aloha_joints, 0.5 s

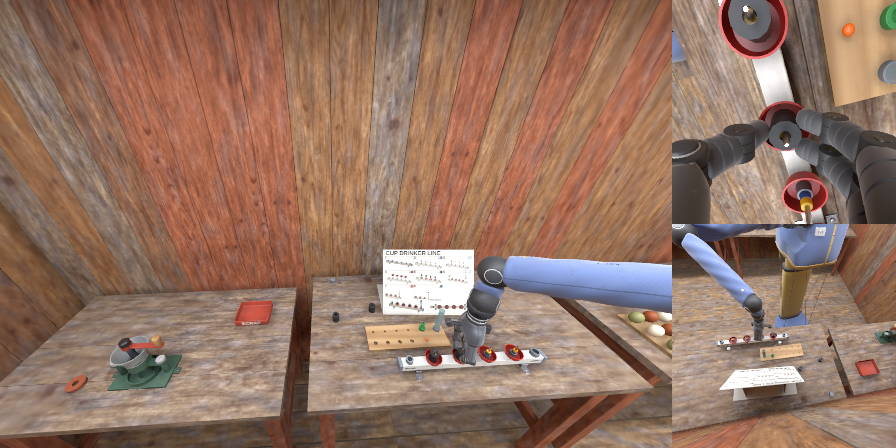R joints 89 82 -115 118 -68 -14 152, 496 -571 97, 0 -3 -100, 88 -48 1, 24, tips 0 -25 177, 15 21 178, -15 22 178. Torso joints 894. Base. Camera 143 -31 885, 85 -20 -50, -23 -97 -1
[1.549, 1.431, -2.008, 2.059, -1.184, -0.243, 2.661, 0.16, 0.000, -0.025, 0.177, 0.015, 0.021, 0.178, -0.015, 0.022, 0.178, 0.894, 0.000, 0.000, 0.000]

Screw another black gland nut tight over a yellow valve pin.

[1.513, 1.454, -1.969, 2.067, -1.164, -0.253, 1.728, 0.21, 0.000, -0.028, 0.177, 0.015, 0.027, 0.178, -0.015, 0.026, 0.178, 0.894, 0.000, 0.000, 0.000]
